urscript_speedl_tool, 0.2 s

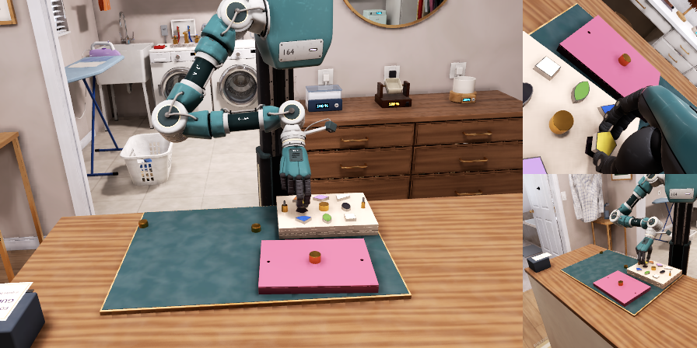R 82 539 1086, -1 100 0, 2 0 -100, 21, tips 15 28 124, 24 64 125, 6 64 125, -10 42 56, -22 42 51. Base. Camera 1495, -2 39 92, 100 4 0

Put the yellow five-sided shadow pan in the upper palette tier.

speedl(in_tool([0.000, -0.002, 0.028, 0.00, 0.00, 0.00]), a=5)
rq_move(237)
set_thumb([0.000, 0.000, 0.000])
set_index([0.000, 0.000, 0.000])
set_middle([0.000, 0.000, 0.000])
set_ring([0.000, 0.000, 0.000])
set_little([0.000, 0.000, 0.000])
set_base([0.000, 0.000, 0.00])
